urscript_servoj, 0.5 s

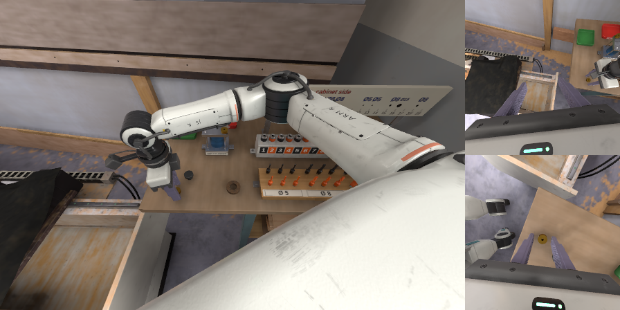R joints 85 7 -96 85 -95 83 0, 439 25 21, 0 0 -100, 98 -20 0, 46. L joints 105 71 -65 118 -86 98 38, 450 310 325, 49 -9 -87, -17 -99 1, 85. Torso joints 344. Base. Head -26 50. Camera 139 -34 489, 57 -29 -77, -45 -90 0
servoj([1.4759, 0.1303, -1.6707, 1.4862, -1.6568, 1.4535, 0.0007]) # right
rq_move(164) # right
servoj([1.8251, 1.2422, -1.1343, 2.0530, -1.4960, 1.7103, 0.6612]) # left
rq_move(87) # left
set_torso([0.344])
set_base([0.000, 0.000, 0.0000])
set_head([-0.4620, 0.8737])

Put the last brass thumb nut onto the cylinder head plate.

servoj([1.4666, 0.1304, -1.6778, 1.4841, -1.6656, 1.4435, 0.0002]) # right
rq_move(244) # right
set_base([0.000, 0.000, -0.0001])
